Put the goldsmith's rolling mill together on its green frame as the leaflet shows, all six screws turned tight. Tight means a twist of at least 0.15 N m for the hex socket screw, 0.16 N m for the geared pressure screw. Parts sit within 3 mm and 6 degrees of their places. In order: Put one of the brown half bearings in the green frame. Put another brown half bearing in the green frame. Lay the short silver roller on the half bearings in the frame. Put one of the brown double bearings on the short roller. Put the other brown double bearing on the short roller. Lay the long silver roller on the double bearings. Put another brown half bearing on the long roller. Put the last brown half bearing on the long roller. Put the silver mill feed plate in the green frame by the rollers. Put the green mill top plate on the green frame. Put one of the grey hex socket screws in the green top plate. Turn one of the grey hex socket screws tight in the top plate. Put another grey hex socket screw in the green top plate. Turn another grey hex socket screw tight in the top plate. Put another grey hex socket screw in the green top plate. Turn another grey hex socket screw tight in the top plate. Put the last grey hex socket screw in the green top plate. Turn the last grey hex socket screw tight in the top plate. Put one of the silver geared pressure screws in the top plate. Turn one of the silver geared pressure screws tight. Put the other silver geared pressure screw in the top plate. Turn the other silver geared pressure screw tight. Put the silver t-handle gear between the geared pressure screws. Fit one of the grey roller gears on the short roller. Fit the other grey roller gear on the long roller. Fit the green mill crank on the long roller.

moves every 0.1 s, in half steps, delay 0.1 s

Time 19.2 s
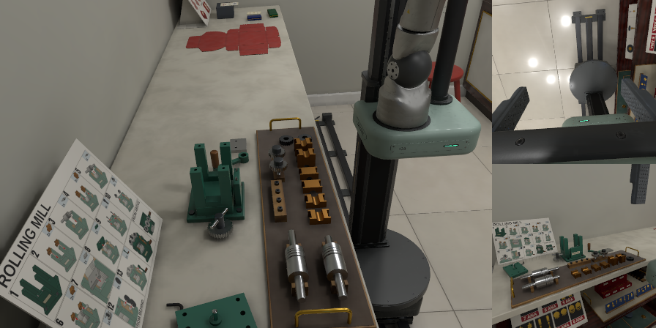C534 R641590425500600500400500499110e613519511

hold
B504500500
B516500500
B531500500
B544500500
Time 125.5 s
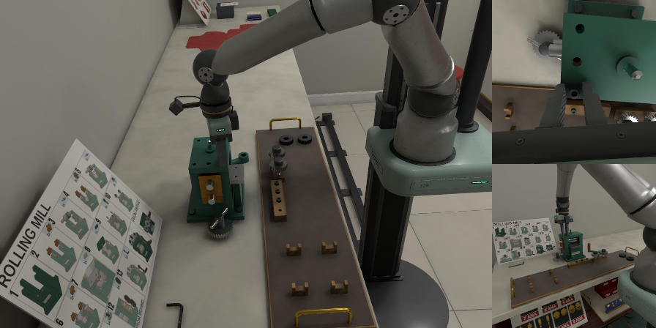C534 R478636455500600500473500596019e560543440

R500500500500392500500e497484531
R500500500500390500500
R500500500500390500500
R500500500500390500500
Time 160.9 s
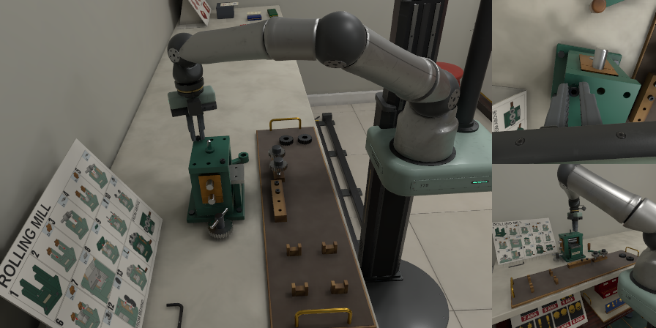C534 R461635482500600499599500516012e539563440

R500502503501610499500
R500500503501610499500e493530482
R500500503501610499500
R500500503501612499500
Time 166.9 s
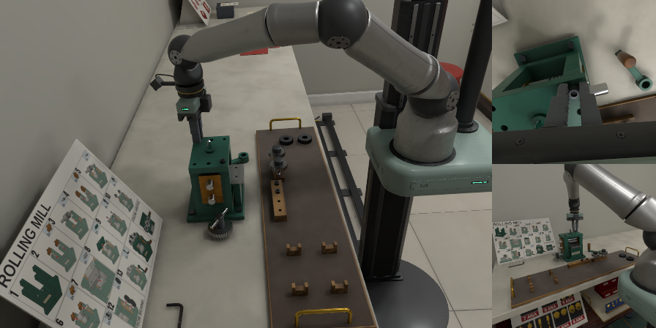C534 R461636483500600500517500599012e541556447

R500498500500608500500
R500498500500608500500
R500498500500610500500e492530477
R500498500500610500500
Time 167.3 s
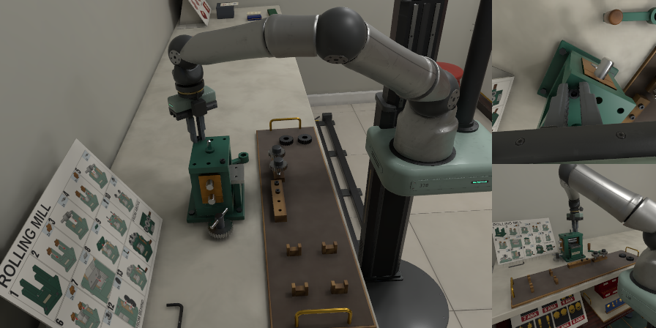C534 R461636483500600500589500545012e540561442

R500498500500610500500
R500498500500610500500e492528480
R500498500500608500500
R500498500501608499500
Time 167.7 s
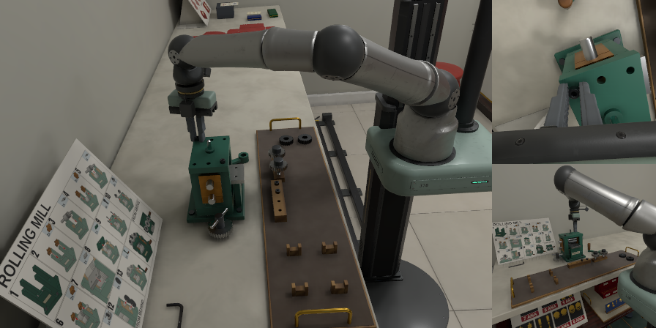C534 R461636482500600500593500464012e538568437

R500498500501610499500e492530486
R500498500500610500500
R500498500500610500500e493528487
R500498500500602500500
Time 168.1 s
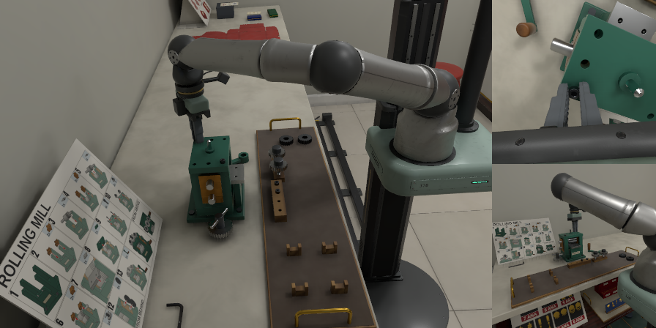C534 R461636482500600500536500407012e537573434

R500498500500562500500
R500498500500522500500
hold
hold
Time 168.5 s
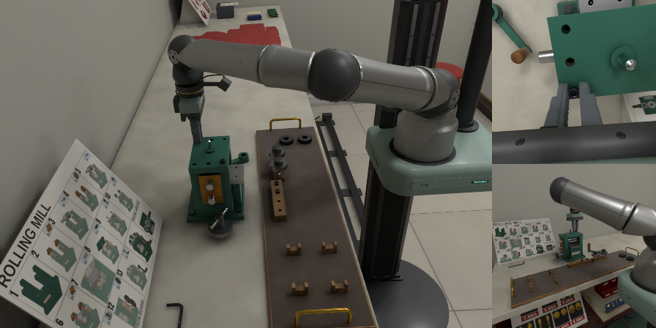C534 R461636482500600500497500400012e536577432

R500498500500498500510
R500498500500498500507
hold
hold
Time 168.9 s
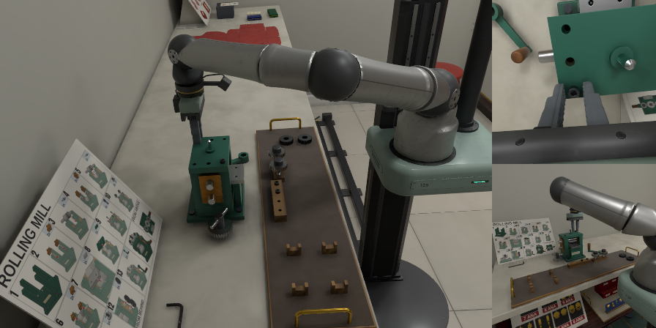C534 R461636482500600499498499400019e536576432

R500500500500494500500
R500500500500454500500
R500500500500412500500e504484507
R501500501500394500500
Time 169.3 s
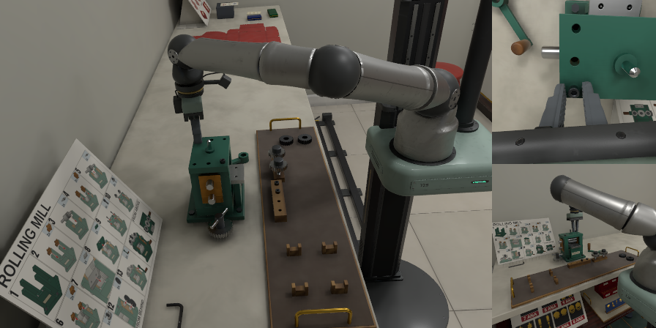C534 R461636482500600500522500402019e536575433

R500500500501392501500e507476510
R500500500500390500500
R500500500500390500500e505476514
R500500503500390500500
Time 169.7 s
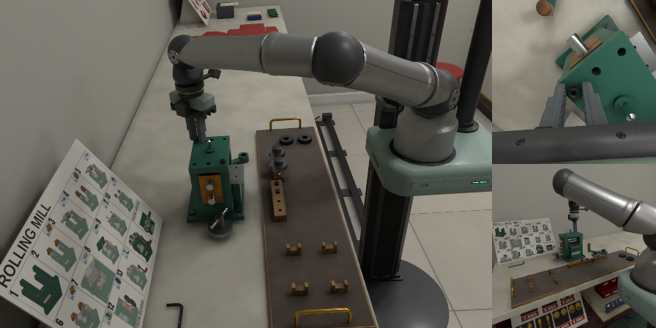C534 R461636482500600500587500451019e538570435

R500500500500390500500
R499500499500392500500e507474518
R500500500500392500500
R500500500500390500500e505474520
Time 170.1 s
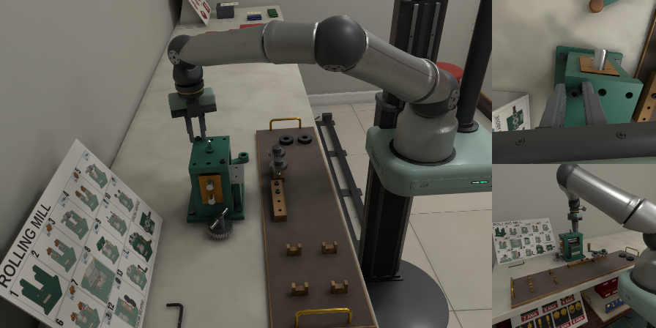C534 R460636483500600500595500531019e539564439

R500498500500390500500
R501500499500390500500
R501500501500390500500e505478523
R500500500500392500500
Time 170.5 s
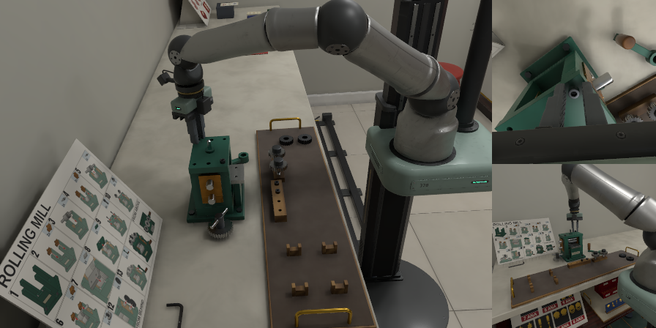C534 R461636483500600500540500592019e540558444

R499500499500392500500
R500498500499390499500
R500498500500390500500e504480527
R500500500500390500500
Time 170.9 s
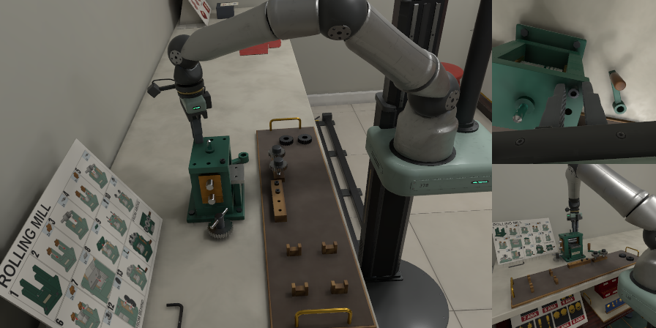C534 R461636483500600500459500591019e541553451

R500500500500390500500
R500500500500392500500
R500500500499392501500e505486526
R500500500499390501500
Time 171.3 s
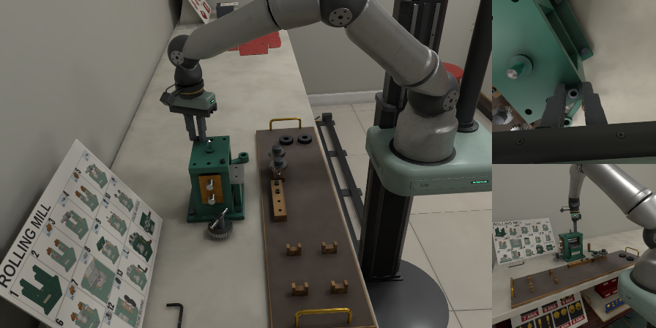C534 R461636483500600500409500541019e543549457

R500500500500390500500
R500498500500390500500
R500500500500398500500
R500500500500438500500
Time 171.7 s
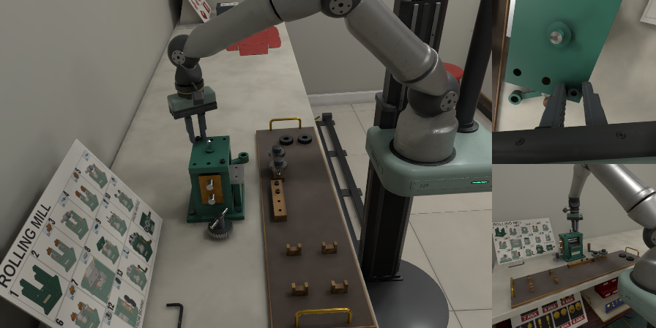C534 R460636483500600500413500451019e543546464

R500500500500480500500
hold
R500500500500500500481
hold
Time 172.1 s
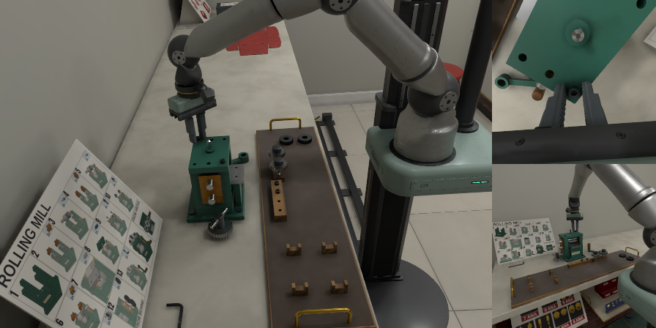C534 R461636483500600500423500436019e543545466

hold
hold
R500500500500508500500
R500500500500548500500
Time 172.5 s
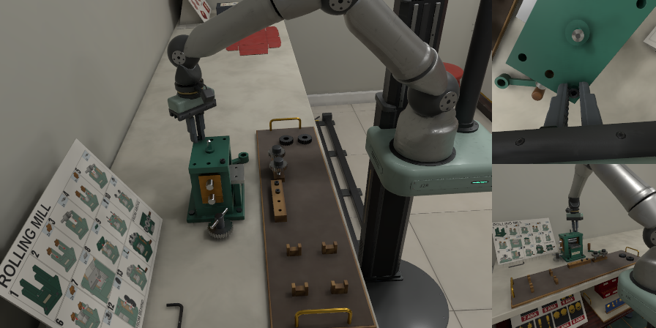C534 R461636483500600500423500436012e543545466

R500500500500588500500e499508470
R500500500500606500500
R500500500500608500500
R500500500500608500500
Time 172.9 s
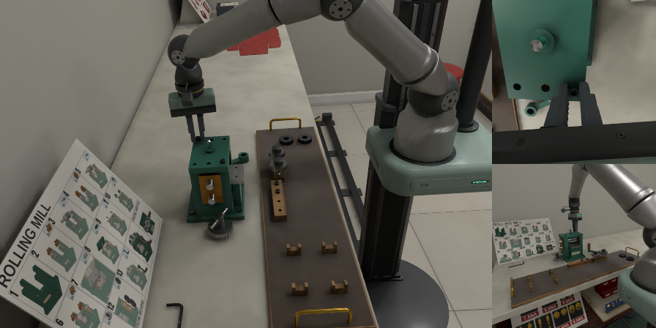C534 R461636483500600500400500497012e543547461

R500500500500610500500e498518466
R500500500501610499500
R500500500501608499500
R500500500500608500500
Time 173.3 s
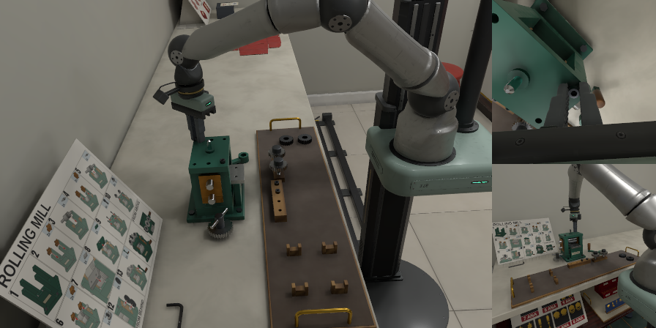C534 R461636483500600500430500572012e542550454

R500500500500610500500e495522469
R500498500500610500500
R500498500500610500500
R499498501500610500500
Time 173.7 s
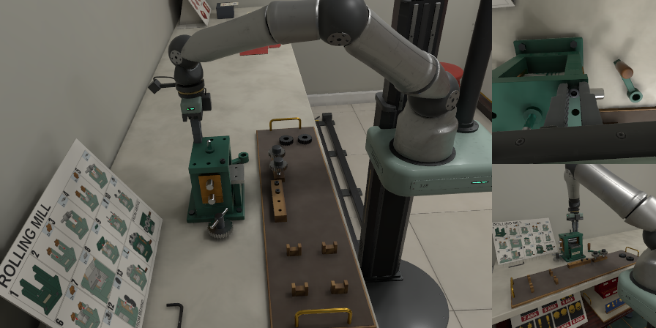C534 R461636482500600500506500600012e541555448

R499498501501608499500e492528472
R499498501500608500500
R499498501500610500500
R499498501500610500500e493530476
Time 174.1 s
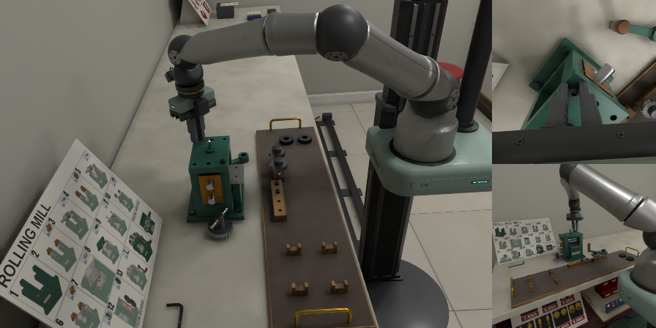C534 R461636482500600500578500563012e540560442

R499498501500610500500
R499498501501608499500
R499498501501610499500e495530480
R499498501501610501500
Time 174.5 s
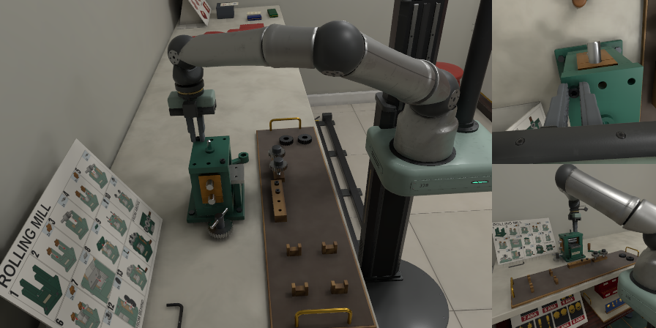C534 R461636482500600499599499484012e538566438

R500498503501608501500
R501498501500608500500e493528484
R501498501501610499500
R501498501501610499500
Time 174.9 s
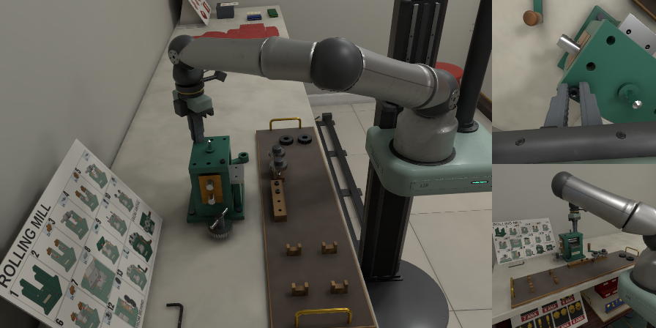C534 R461636482500600499555500416012e537572434

R501498501500602500500e493524490
R501498501500564500500
hold
hold
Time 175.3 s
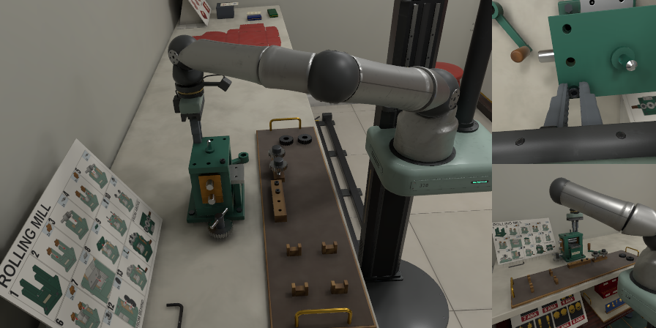C534 R461636482500600500499500400012e536577432

hold
R500498500500500500510
R500498500500500500507
hold
R500500500
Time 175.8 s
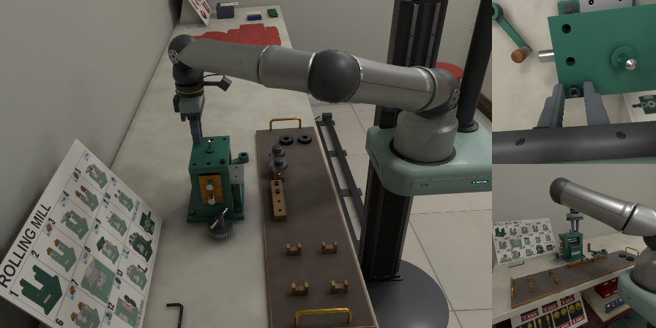C534 R461636483500600500498500400022e536577432

R500500500500476500500
R500500500500432500500
R500500500500400500500e506480509
R500500500500392500500
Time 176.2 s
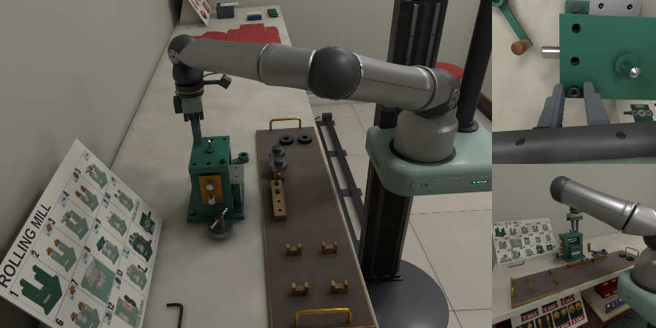C534 R461636483500600499513500401022e536575433

R500500500500390500500
R501500501500390500500e507474513
R500500500501390501500
R499500499500390500500e507476513
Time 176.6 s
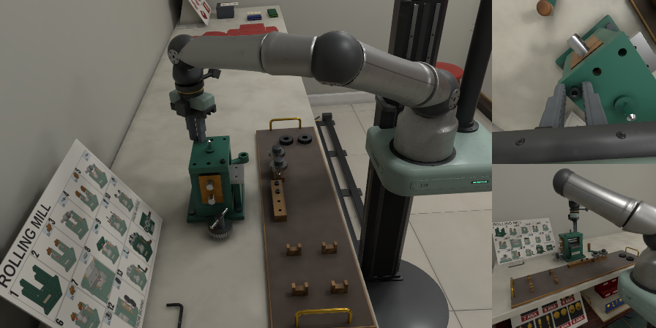C534 R461636483500600500587500451019e537570436

R500498500500392500500
R500500500500392500500
R503500500500390500500e507474521
R501500501500390500500
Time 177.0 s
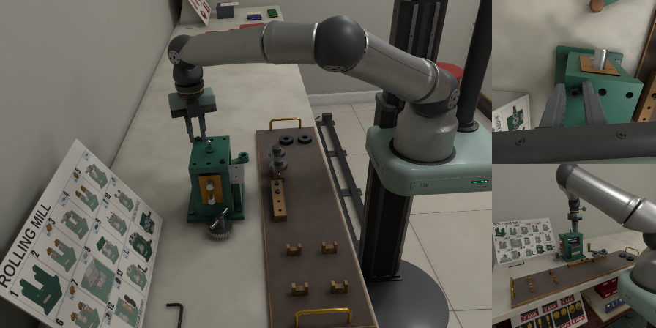C534 R460636483500600500598500521019e539563440

R500500500500390500500
R500498500500392500500e505476523
R500500500500392500500
R499500499500390500500
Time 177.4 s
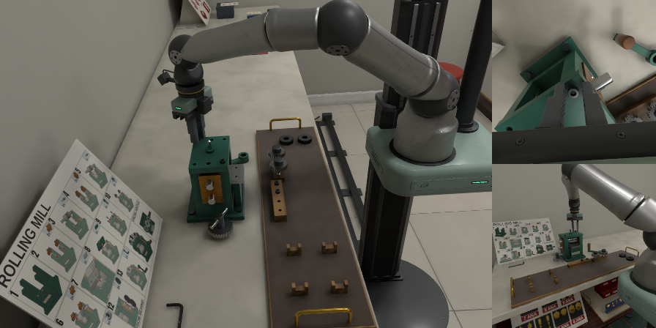C534 R461636483500600500541500591019e541558445

R499498501500390500500e504478527
R500500500500390500500
R501500499500390500500
R501500501500392500500e504482527
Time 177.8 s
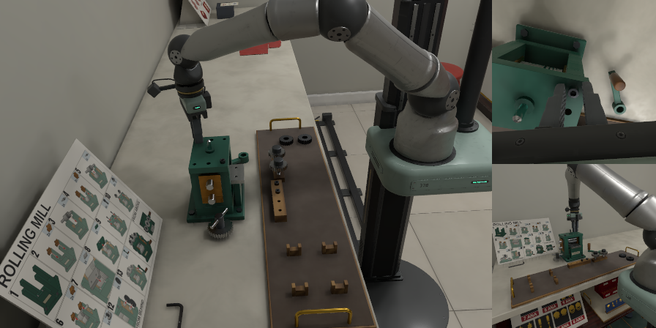C534 R460636483500600500459500591019e542553451

R500500500500392500500
R499500499500390500500
R500498500500390500500
R500500500500390500500e504486527
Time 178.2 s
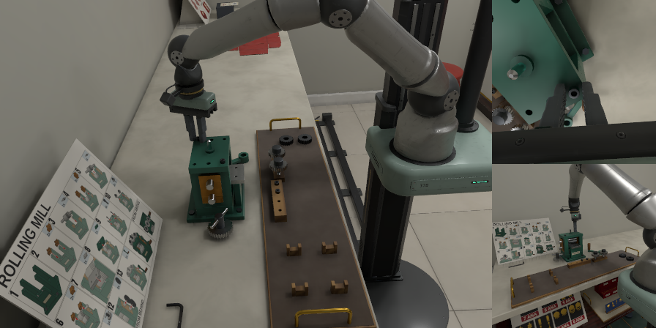C534 R461636483500600500405500531019e542549457

R500500500499392501500
R500500500499392501500
R501498501500416500500
R500500500500460500500
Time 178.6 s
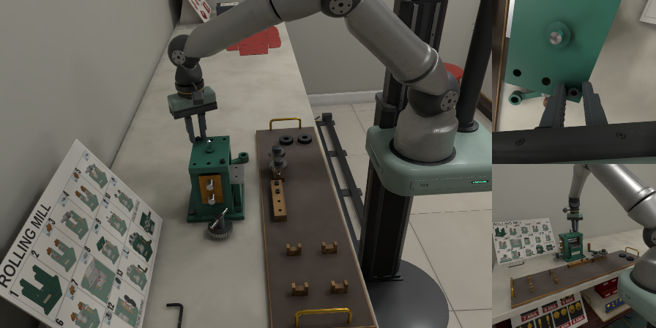C534 R461636483500600500413500451019e543545464

R499500499500490500500
hold
R500500500500500500481
hold
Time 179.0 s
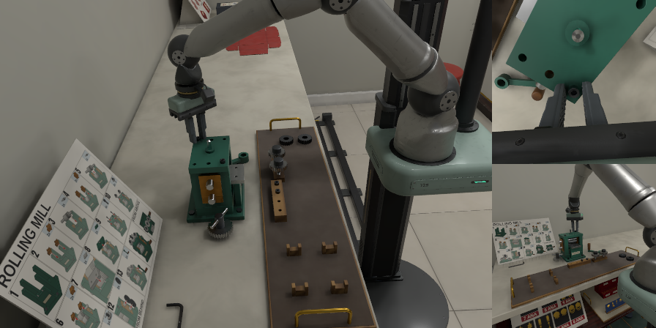C534 R461636483500600500423500436019e543545466

hold
hold
R500500500500526500500
R500500500500570500500e499510476
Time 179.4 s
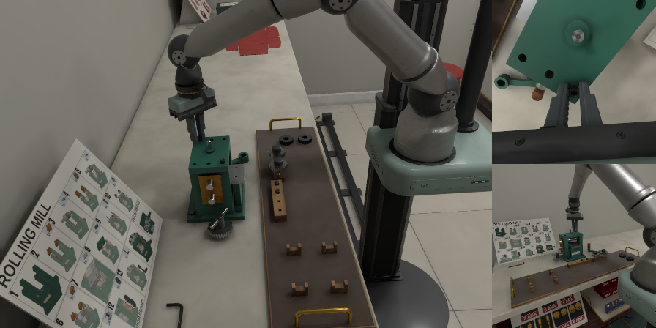C534 R461636482500600500423500436012e543545466

R500500500500600500500
R500500500500608500500
R500500500501608499500
R500500500501610499500e495518466
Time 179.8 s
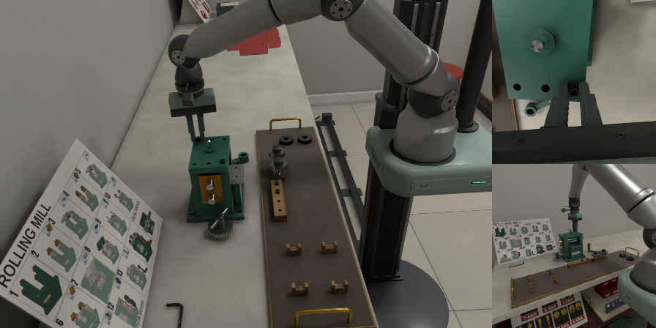C534 R461636482500600499400500496012e543547460

R500500500500610500500
R500500500500610500500
R500500500501610499500e493522467
R500500500501610499500
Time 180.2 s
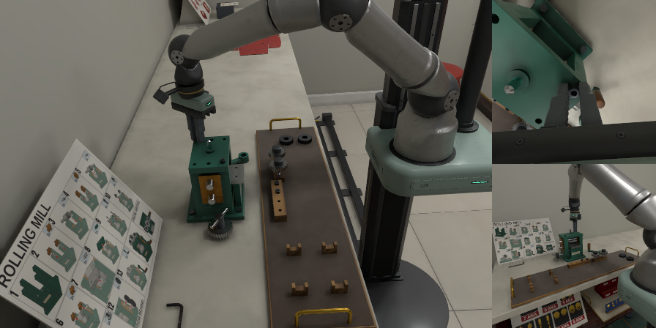C534 R461636482500600500430500572012e542551454

R500500500500608500500
R500500500500608500500e495524472
R500500500500610500500
R500500500500610500500
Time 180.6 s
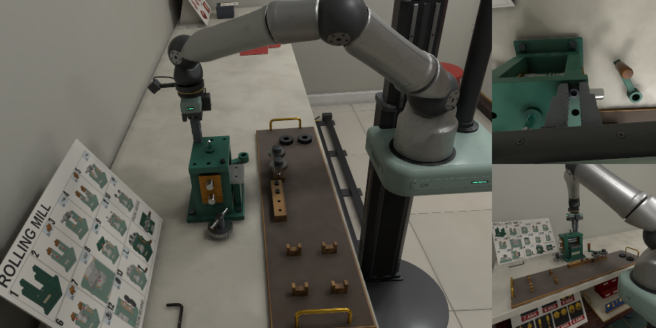C534 R461636483500600500506500600012e541556447

R500500500500608500500e492528472
R500498500501610499500
R500498500501610499500
R500498500500610500500
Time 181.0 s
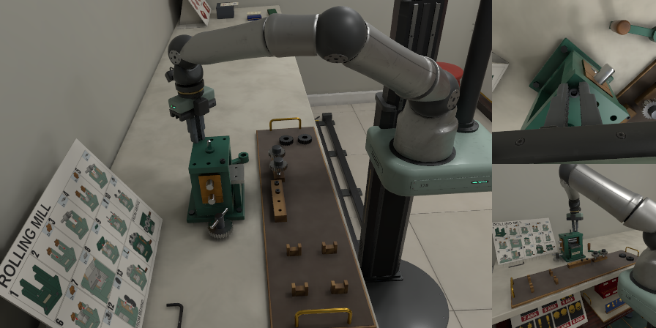C534 R461636483500600500578500562012e540562441

R500498500500608500500e493528479
R500498500500608500500
R500498500500610500500
R500498500500610500500e495530483
